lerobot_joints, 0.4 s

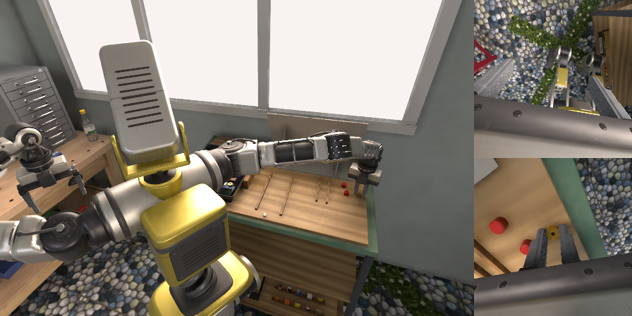R joints 78 132 -120 57 -60 63 -11, -125 -718 35, 0 0 -100, -96 -29 0, 19. L joints 119 65 -86 130 -61 104 -110, 290 230 278, 0 0 -100, 0 -100 0, 110. Torso joints 363. Base. Camera -480 136 768, 68 -48 -56, -60 -80 -5
{"right_j1.pos": 78.5, "right_j2.pos": 131.8, "right_j3.pos": -120.2, "right_j4.pos": 57.0, "right_j5.pos": -59.8, "right_j6.pos": 63.2, "right_j7.pos": -11.1, "right_grip.pos": 17, "left_j1.pos": 118.6, "left_j2.pos": 64.8, "left_j3.pos": -85.9, "left_j4.pos": 130.3, "left_j5.pos": -60.9, "left_j6.pos": 104.2, "left_j7.pos": -110.3, "left_grip.pos": 100, "t1.pos": 362.6, "forward.pos": 0.0, "left.pos": 0.0, "turn_left.pos": 0.0}

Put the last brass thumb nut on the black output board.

{"right_j1.pos": 75.6, "right_j2.pos": 132.7, "right_j3.pos": -117.4, "right_j4.pos": 58.3, "right_j5.pos": -59.2, "right_j6.pos": 64.5, "right_j7.pos": -10.8, "right_grip.pos": 12, "left_j1.pos": 118.5, "left_j2.pos": 64.9, "left_j3.pos": -85.9, "left_j4.pos": 130.3, "left_j5.pos": -60.9, "left_j6.pos": 104.2, "left_j7.pos": -110.4, "left_grip.pos": 100, "t1.pos": 362.7, "forward.pos": 0.0, "left.pos": 0.0, "turn_left.pos": 0.0}
